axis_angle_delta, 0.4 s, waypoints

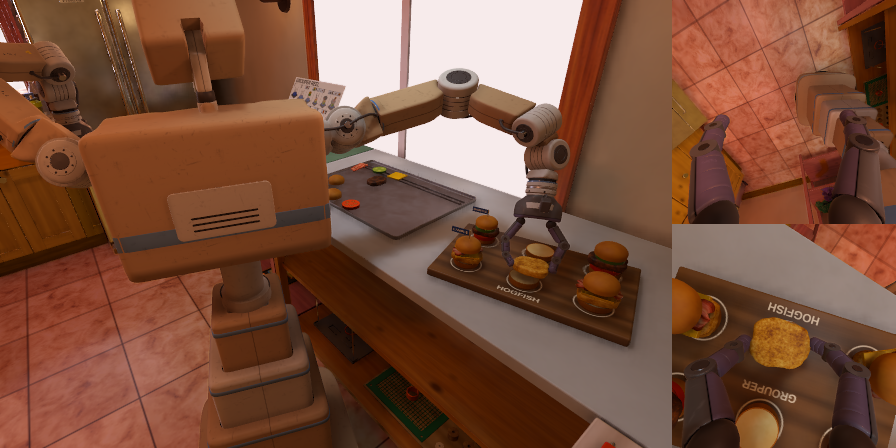R -251 -617 72, -39 29 -87, 60 80 0, 66, tips 0 -46 146, 0 36 146. L 330 369 210, 0 0 -100, 0 -100 0, 126, tips 0 75 146, 0 -74 147. Base. Camera -811 -58 572, 85 -20 -49, -26 -97 -5

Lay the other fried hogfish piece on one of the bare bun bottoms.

right position: 0.1 0.2 -1.6; gripper: 5.1; thumb: 0.0 0.5 0.0; index: 0.0 -0.6 -0.1
left position: 0.0 0.0 0.0; rotation: -1.00 -0.03 -0.04 0.1
base: 0.0 0.0 0.0
